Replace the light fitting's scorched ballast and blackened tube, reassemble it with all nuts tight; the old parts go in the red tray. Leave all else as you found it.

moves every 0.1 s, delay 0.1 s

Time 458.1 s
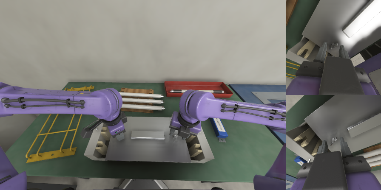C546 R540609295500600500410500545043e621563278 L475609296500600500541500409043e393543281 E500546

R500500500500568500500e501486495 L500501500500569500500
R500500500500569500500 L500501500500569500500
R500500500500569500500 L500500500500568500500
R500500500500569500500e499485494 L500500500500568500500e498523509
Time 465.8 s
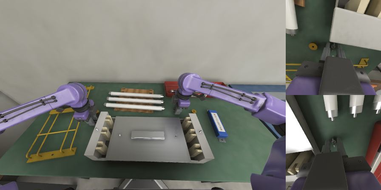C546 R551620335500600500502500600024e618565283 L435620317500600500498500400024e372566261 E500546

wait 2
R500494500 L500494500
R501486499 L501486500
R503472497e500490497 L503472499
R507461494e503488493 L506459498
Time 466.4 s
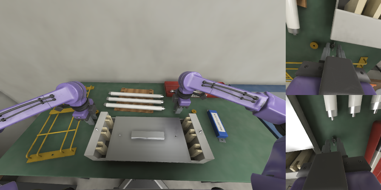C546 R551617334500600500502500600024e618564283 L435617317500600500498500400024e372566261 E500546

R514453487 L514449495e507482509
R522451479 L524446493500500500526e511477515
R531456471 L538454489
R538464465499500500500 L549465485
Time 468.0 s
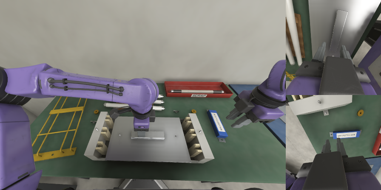C546 R590587299499600500502500600024e636573241 L502601297499600500498500400050e417537294 E500546

L513532496
R499500500 L504524499
L501513500
hold
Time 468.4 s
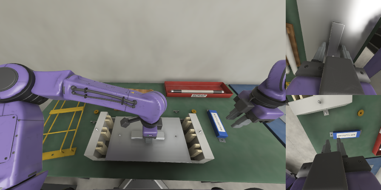C546 R590587299500600500502500600024e636572241 L507611295500600500498500400050e425540298 E500546

hold
hold
L499500500500501500460
L499500500500501500460
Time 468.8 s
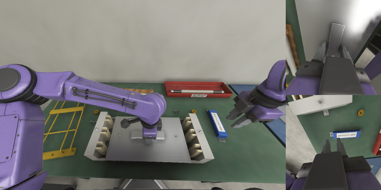C546 R590587299500600500502500600024e636572241 L507612295500600500498500400047e425540299 E500546

L500500500500500500468
L500500500
L500499500
L500497500
L500494500
L500489500
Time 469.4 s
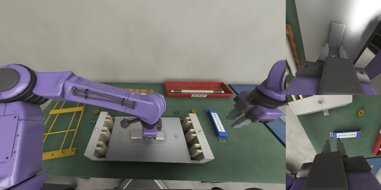C546 R590587299500600500502500600024e636572241 L507611295500600500498500400032e425540298 E500546

L500487500e497497498
L500487500
L500489500
L500492500
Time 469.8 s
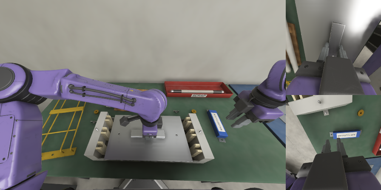C546 R590587299500600500502500600024e636572241 L507608295500600500498500400032e425539298 E500546

hold
hold
hold
R494501500500500500536 L499493500
R486502499 L499485500
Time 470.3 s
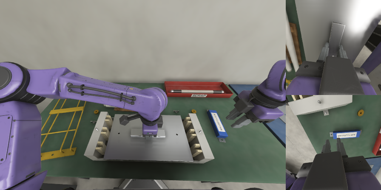C546 R590587299500600500502500600024e636572241 L507607295500600500498500400032e424538297 E500546

R471504498 L496471500
R457506498 L489461501e487487487
R445508498 L472460502e471490483
R438510498 L455467504e455497479
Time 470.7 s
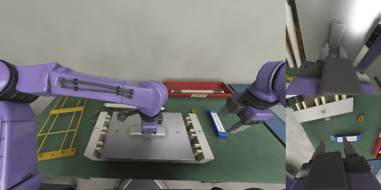C546 R581589298500600500502500600060e635569245 L506599296500600500498500400032e422535294 E500546

R434510497 L442478505e444504476
R432510497 L436487505e441512473
R433510497e473469550 L434494505
R433510497e467471552 L433499505
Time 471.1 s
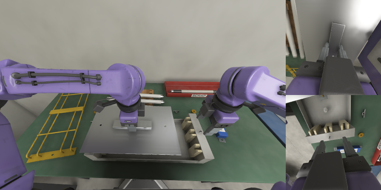C546 R557593298501600500502500600060e628555263 L486589297501600500498500400032e400537284 E500546

R433510497e461474553 L433501505
R433510497e455475551 L433501505
R433511497e450478549 L433501505
R434510497e445481545 L433501505
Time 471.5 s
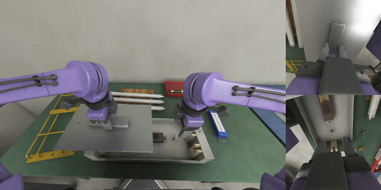C546 R537596297501600500502500600060e618548276 L466589299501600500498500400032e386544274 E500546

R437510497e445485539 L433501505
R443509497e448489531 L434501505
R458507498e460493521 L438501504
R473504498e474497513 L444501503
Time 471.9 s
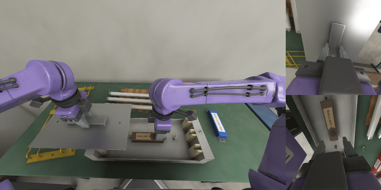C546 R515599296501600500502500600060e599542291 L443590301501600500498500400032e373557259 E500546

R486501499 L458500503
R493500500 L472500502
R497500500 L485500501
hold
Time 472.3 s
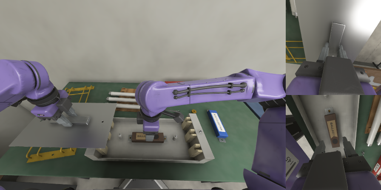C546 R508600296500600500502500600060e592541294 L427590302501600500498500400032e369565249 E500546

hold
L500499500
hold
hold
R500505500
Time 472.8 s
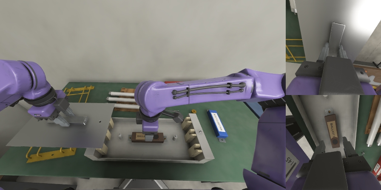C546 R507600295500600500502500600060e591541294 L425590302500600500498500400032e369566248 E500546

R500511500
R500522500
R501532500e498516509
R501537501e498519510
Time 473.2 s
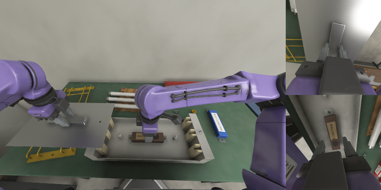C546 R507605296500600500502500600060e591542295 L425590302500600500498500400032e369566248 E500546

R501536500e497520510
R500528500501500500500e497515508
R500519500
hold
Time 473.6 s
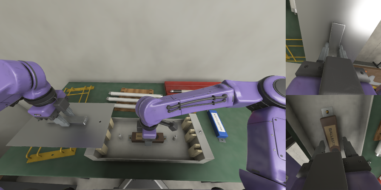C546 R507617296500600500502500600060e590549298 L425590302500600500498500400032e369566248 E500546

hold
R501501499
R501500499500500500460
R501500500500500500460
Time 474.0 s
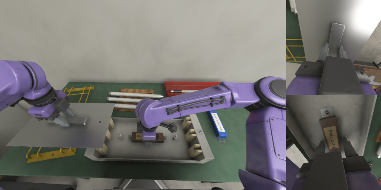C546 R507619296500600500502500600060e590550299 L425590302500600500498500400032e369566248 E500546

R500500500500500500460
R500500500500500500490
R500499500500500500490
R500495500500500500490
R500491500
R500487500
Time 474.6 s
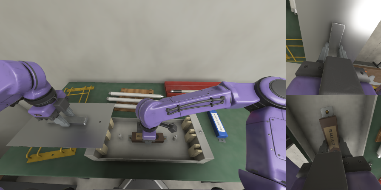C546 R507619296500600500502500600039e590550299 L425590302500600500498500400032e369566248 E500546

R500487499
R500489499
hold
R500497500
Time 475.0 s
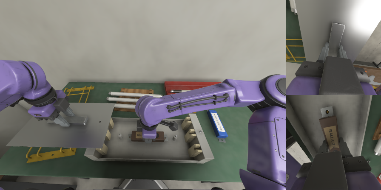C546 R507615296500600500502500600039e590547298 L425590302500600500498500400032e369566248 E500546

hold
hold
R500499498 L500499498 B501500500
R500499495 L500499495 B504500500
R500499491 L500499492 B507500500
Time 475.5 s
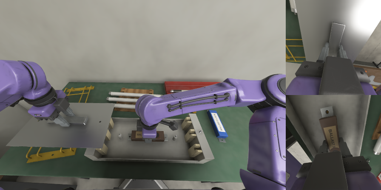C546 R507614296500600500502500600039e590547298 L425590302500600500498500400032e369566248 E500546

R500499489e500500500 L500499489 B510500498
R501499487500501500500 L502499488 B512500497
R502499488 L502499489 B511500496
R502499490 L502499491499501500500 B508500496
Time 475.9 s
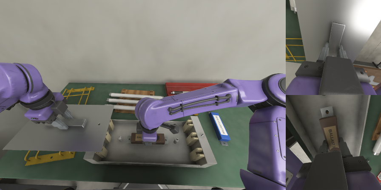C546 R507614292500600501502499600039e590547298 L425590299500600500498500400032e368568246 E500546

R502499493
R500499496 L500498495500500500500
R499499498500499500500 L499498496
R498499499 L498499497
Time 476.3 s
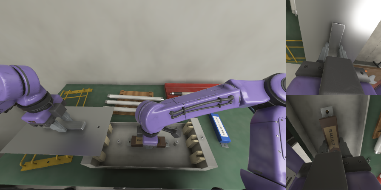C546 R508614289500600500503500600039e590546297 L425590296500600499497499400032e368568245 E500546

R498499500 L498499498500499500500
hold
hold
L501499500
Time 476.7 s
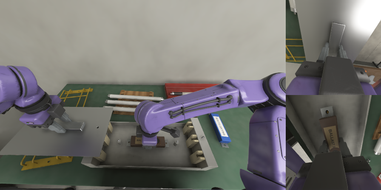C546 R507614289500600500502500600039e590546297 L425590296500600500499500400032e368569244 E500546

R501499500
hold
L501499500500501500500
L501499500
